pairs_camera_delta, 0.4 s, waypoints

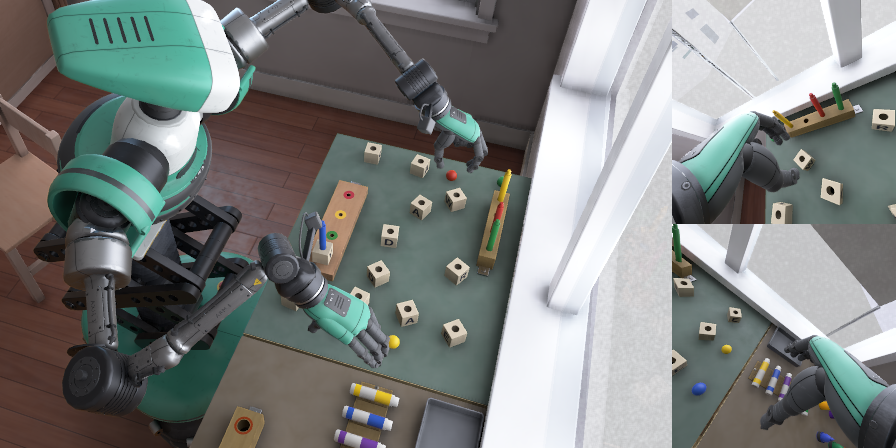R 18 186 1114, -1 63 77, 95 24 -19, 96, tips 15 -12 123, 21 106 124, 4 106 125, -13 107 122, -28 104 102. L 250 -126 1409, -2 67 75, -100 -6 2, 46, tips 15 -16 125, 24 -77 125, 7 -78 125, -10 -41 66, -22 -39 60. Base. Camera 1157, 1 -63 -78

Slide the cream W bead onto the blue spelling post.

R: position x=+0 y=+0 z=+0 | L: position x=+20 y=+43 z=+72 rotation rx=+3.3 ry=-15.3 rz=-19.3 grip=+1 thumb thumb_x=+0 thumb_y=+0 thumb_z=+0 index index_x=+0 index_y=+0 index_z=+0 ring ring_x=+0 ring_y=+0 ring_z=+0 little little_x=+0 little_y=+0 little_z=+0 | base forward=+0 left=+0 turn_left=+0.0
